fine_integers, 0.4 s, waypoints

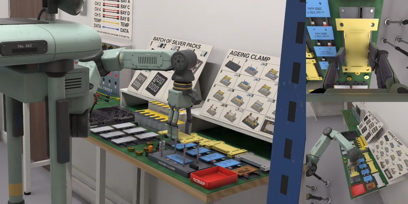R 601 -86 922, 0 0 -100, -100 3 0, 55. Base. Camera -547 -1298 1424, 63 74 -23, 77 -64 4
60090,-8613,92166,21841,-22535,18,5528,0,0,0

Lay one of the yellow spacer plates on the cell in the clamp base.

60120,-8576,89746,21843,-22540,-7,4561,-16,22,1
